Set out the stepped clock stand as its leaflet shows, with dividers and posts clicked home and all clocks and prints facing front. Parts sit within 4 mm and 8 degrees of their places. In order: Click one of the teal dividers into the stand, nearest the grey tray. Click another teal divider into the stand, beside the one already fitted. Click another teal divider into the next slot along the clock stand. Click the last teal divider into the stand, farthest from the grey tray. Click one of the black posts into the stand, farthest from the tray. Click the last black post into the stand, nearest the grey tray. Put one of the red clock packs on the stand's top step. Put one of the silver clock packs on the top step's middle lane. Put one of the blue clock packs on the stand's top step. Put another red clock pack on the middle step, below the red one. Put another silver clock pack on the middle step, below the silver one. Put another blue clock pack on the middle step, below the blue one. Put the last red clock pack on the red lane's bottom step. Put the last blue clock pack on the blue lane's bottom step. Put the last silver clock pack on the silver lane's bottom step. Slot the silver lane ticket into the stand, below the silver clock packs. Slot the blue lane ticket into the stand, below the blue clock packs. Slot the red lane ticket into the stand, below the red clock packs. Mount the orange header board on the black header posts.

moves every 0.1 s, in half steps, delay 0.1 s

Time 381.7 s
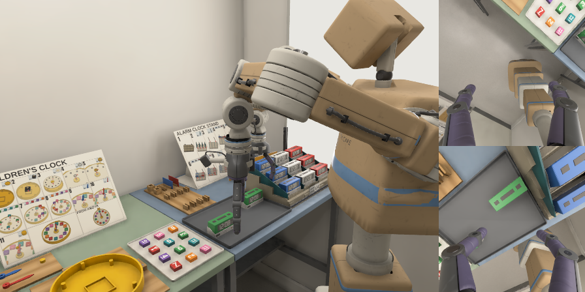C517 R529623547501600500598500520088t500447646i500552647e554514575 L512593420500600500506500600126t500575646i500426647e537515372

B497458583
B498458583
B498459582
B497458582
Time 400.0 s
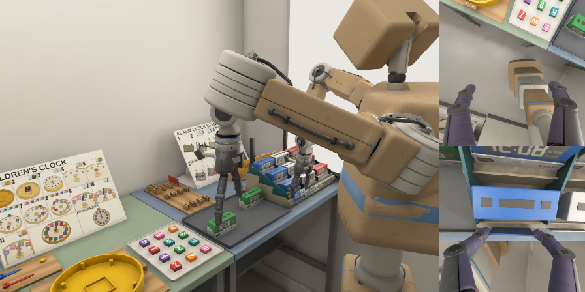C517 R578646560494599513571495570075t500454646i500545647e605531574 L503593429500600500536500593126t500575646i500426647e509515377

R504502500493500506500
R503504499
R501504498497500501500
R501504498496500498500
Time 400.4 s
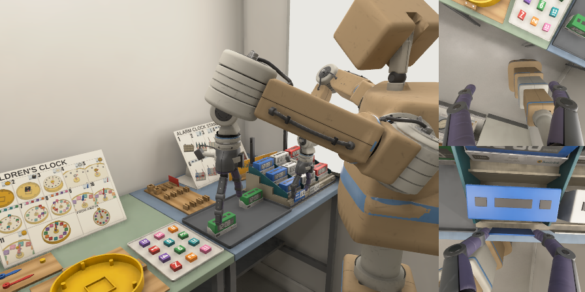C517 R578647561492599509571499570075t500454646i500545647e609532576 L503593429500600500536500593126t500575646i500426647e509515377

R502502501495500496500
R500500500492500492500
R500498500492500492500
R501498498496500494500
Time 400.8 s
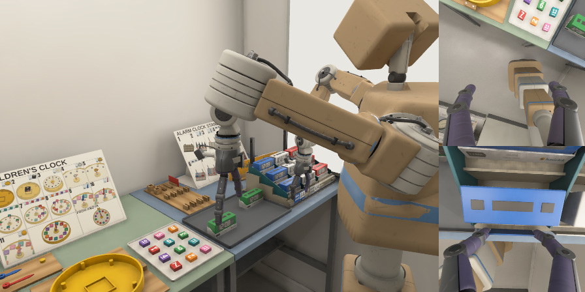C517 R578648561495600505571500570075t500454646i500545647e609533575 L503593429500600500536500593126t500575646i500426647e509515377

R501496498499500497500
hold
hold
Rt500506500i500489499
Rt500502500i500496500
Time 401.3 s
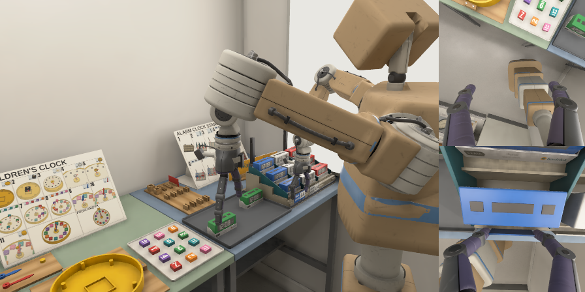C517 R578648561497600503571500570076t500453646i500545647e608533575 L503593429500600500536500593126t500575646i500426647e509515377

Rt500499500i500501500
Rt500497500i500503500
Rt500496500i500505500
hold
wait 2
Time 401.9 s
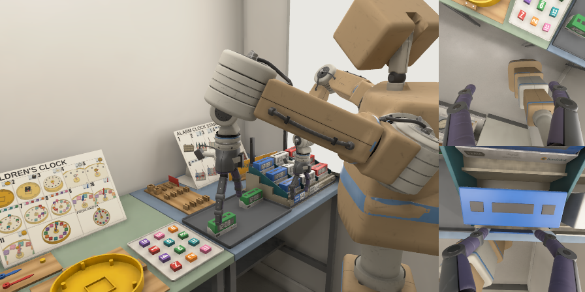C517 R578648561497600503571500570085t500449646i500550647e608533575 L503593429500600500536500593126t500575646i500426647e509515377

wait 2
R503480497t500498500i500502500
R502458496
R499440487t500499500e517468496
R489430476500502500500e505460489
